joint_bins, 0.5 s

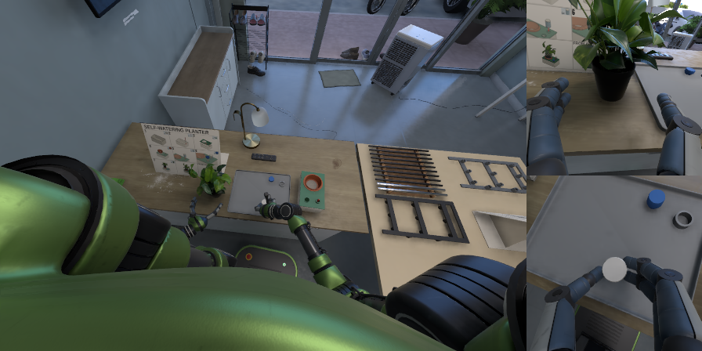R joints -34 -12 92 48 -54 61, 397 66 58, 50 28 -82, 50 -87 1, 24, tips 0 -21 145, 12 20 146, -12 19 146. L joints 80 -16 77 63 -110 -28, 333 357 80, 97 0 -26, 0 -100 0, 125, tips 0 71 146, 12 -70 147, -12 -70 146. Torso joints 719. Base. Head 11 62. Camera 94 13 956, 46 9 -88, 19 -98 0

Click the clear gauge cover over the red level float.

147 120 150 126 106 127 18 128 128 128 128 128 128 128 128 128 128 128 128 128 128 128 251 128 128 128 128 128 128 128 128 128 128 128 128 128 128 128
